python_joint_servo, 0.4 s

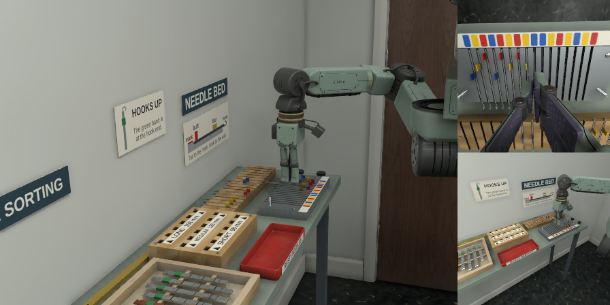R joints 77 104 -74 127 -70 94 -127, 584 -71 63, 1 0 -100, 2 100 0, 1. Torso joints 578. Base. Camera 220 1232 523, 37 -89 -28, -93 -37 -3
arm.servo_j([1.349, 1.809, -1.295, 2.209, -1.223, 1.641, -2.221])
arm.gripper.move(0.001)
torso.move(0.578)
base.move(0.000, 0.000, 0.000)

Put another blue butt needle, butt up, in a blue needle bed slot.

arm.servo_j([1.349, 1.798, -1.313, 2.222, -1.234, 1.631, -2.213])
arm.gripper.move(0.000)
